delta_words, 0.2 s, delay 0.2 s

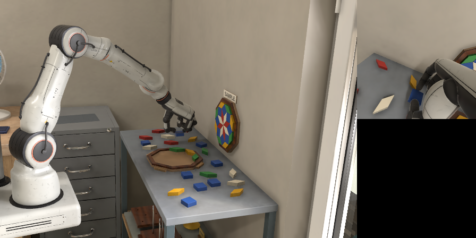R 19 572 1716, -4 98 22, 98 -1 21, 15, tips 24 42 155, 25 92 157, 9 63 89, -14 60 80, -31 59 72. Base. Camera 618, 1 28 96, 100 -3 0

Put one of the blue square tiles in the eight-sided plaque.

R right 8 down 1 near 97 ccw 2 close 15t501504499i500496498m500499500r500500500l501500500 B500500500
